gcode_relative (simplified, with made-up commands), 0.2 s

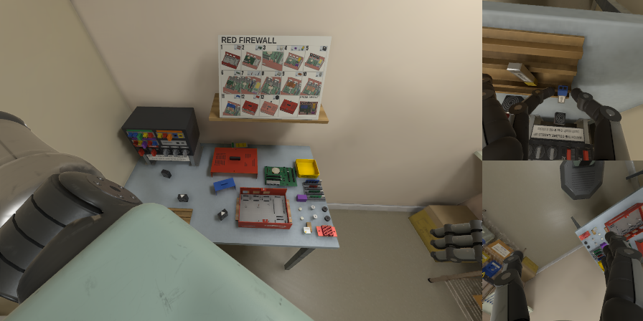R 384 -271 1329, 0 0 -100, 0 100 0, 126, tips 0 -75 145, 23 74 147, 0 74 147, -23 74 147. L 151 564 890, 44 24 -87, -51 86 -2, 25, tips 0 23 145, 23 -103 129, 0 -20 147, -23 -102 129. Base. Camera 116 44 1655, 54 36 -76, 56 -83 0

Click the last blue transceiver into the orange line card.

T2 G91 G1 X-0.8 Y-0.7 Z0.0 A0.0 B0.0 C0.0 S15.9
T2 M100 (thumb) 0.0 -5.9 -0.2
T2 M100 (middle) 0.0 4.7 0.0
